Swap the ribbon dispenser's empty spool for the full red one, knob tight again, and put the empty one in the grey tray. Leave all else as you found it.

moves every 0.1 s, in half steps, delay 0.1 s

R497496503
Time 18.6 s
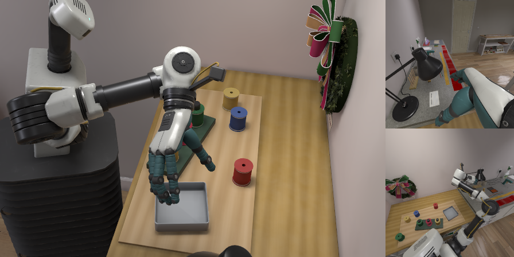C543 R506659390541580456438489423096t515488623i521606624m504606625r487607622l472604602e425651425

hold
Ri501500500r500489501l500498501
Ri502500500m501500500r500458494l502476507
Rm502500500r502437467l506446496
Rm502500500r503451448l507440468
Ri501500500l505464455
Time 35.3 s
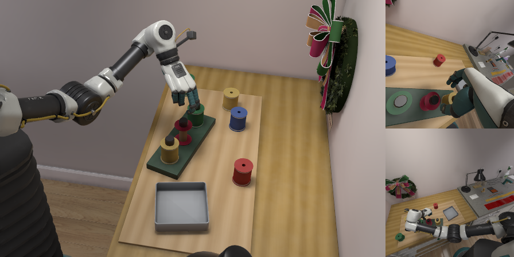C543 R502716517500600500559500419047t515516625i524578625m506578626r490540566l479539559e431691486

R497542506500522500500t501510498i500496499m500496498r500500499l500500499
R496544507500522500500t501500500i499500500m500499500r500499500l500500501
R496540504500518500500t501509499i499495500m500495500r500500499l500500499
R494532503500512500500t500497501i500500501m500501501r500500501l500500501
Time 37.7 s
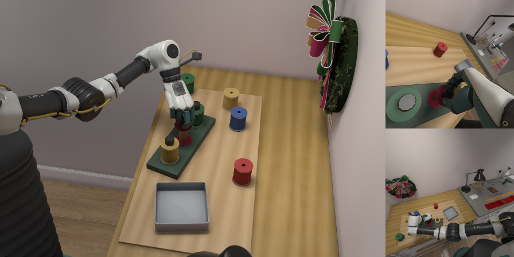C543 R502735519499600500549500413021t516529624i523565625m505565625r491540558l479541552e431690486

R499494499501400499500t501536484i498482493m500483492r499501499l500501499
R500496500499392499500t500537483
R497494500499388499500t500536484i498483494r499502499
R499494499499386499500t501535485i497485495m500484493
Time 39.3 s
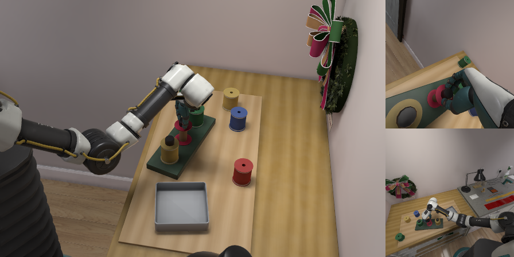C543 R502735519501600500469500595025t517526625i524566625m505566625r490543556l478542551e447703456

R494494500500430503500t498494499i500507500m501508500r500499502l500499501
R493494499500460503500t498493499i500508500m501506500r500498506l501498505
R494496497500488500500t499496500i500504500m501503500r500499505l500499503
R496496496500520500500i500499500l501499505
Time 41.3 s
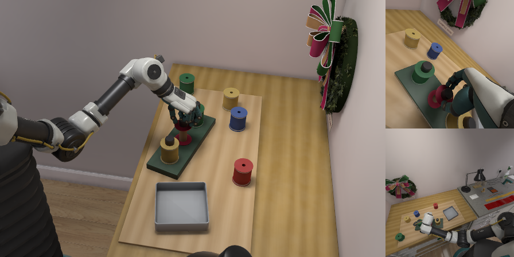C543 R502735519500600501599501483036t515521624i524572625m507573625r490540566l479539559e419711473

R497496500500608500500
R499494499500596500500
R499494499500580500500
R497494497500556500500t500505500i500495500m500495500
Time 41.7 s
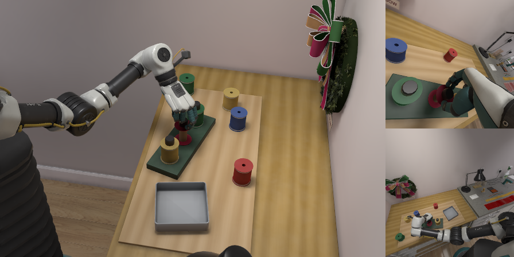C543 R502735519500600500563500422036t515521624i524572625m507573625r490540566l479539559e428696484

R496496499500528500500
Rt500505500i500495500m500495500
Rt500504500i500496500m500496500
Rt501509498i499496499m500496498r500500499
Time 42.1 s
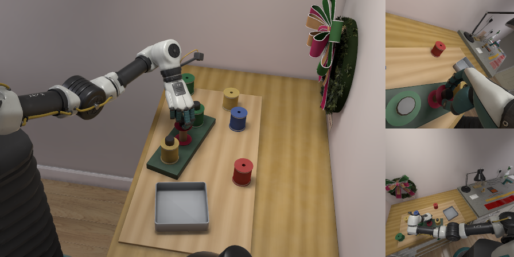C543 R502734519500600500541500409027t515525624i524567625m507568625r490540566l479539559e433687487

R497496500500500500500t502523492i498490496m499489495r500500497l500500498
Rt503532487i498485494m499485493
Rt502529489i499486496m499487495r500500497l501500497
R497494497500496500500t503534485i498482494m499483493r500500497
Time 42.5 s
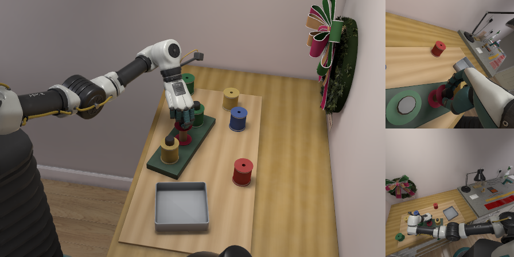C543 R502735519500600500541500409021t516529624i524565625m506566625r490540563l479539557e433687487

R497494497500476500500t504538482i497480493m499480492l501501498
R497496497500452500500t505539481i497480492m500481491r500500497l500500498
R496496499501426499500l500500498
R496496499501408499500t504537482i497481493m501483492r500501497l500500498
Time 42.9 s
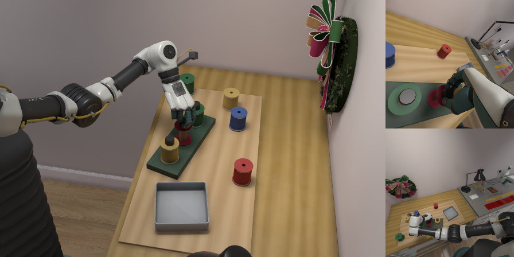C543 R502735519499600500560501420020t515529624i525564625m505564625r490540560l479540555e430693485

R497496500500396497500t504535484i496483494m500483492l500501498
R499496499499390499500t503533485i496484494m499484493r500501498l500501498
R499496499499386499500t503531487i497484495m499485494r500501498
R499496499500386500500t503530488i498485495r500501499l500501499
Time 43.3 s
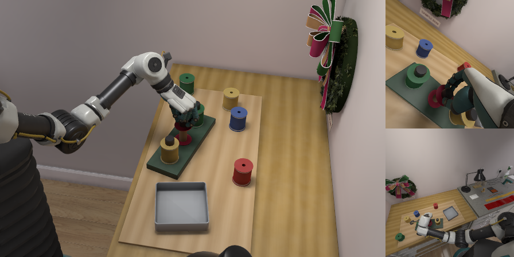C543 R502735519499600500598500478021t516529624i524564625m505565625r490541557l478541552e420709476

R499496499500386500500t502530488m500486494r500502499l500501499
R499496499500386500500t502529489
R499496499501386499500t502528489i497486495m500487494
R499496499500386500500
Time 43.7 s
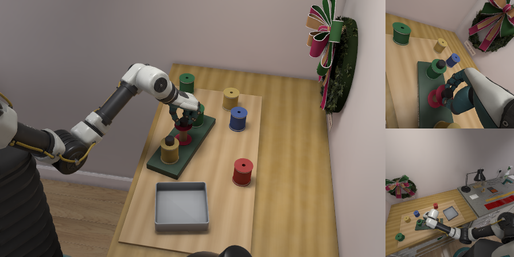C543 R502735519500600499590501544021t516529624i524564625m505565625r490543556l478542551e422716464

R500496500500384500500
R500496500501386501500t501526490i498486495m500488495
R500496500501388501500t500511497i499494498m500495498
R500496500500386503500t499500500i500501500m500501500
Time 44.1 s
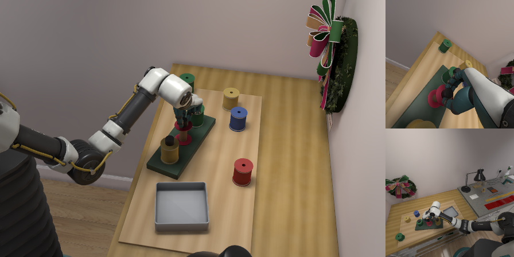C543 R502735519501600500524500597021t516529624i523565625m506565625r490543556l478542551e435714453

R500494500499390501500i500500501m500499500
R499494499500394503500t499501500i500499500m500499500
R497496500500408503500t499499500i500501500m500502500
R497496500500422503500t499494500i500506500m500507500r500499501l500499501
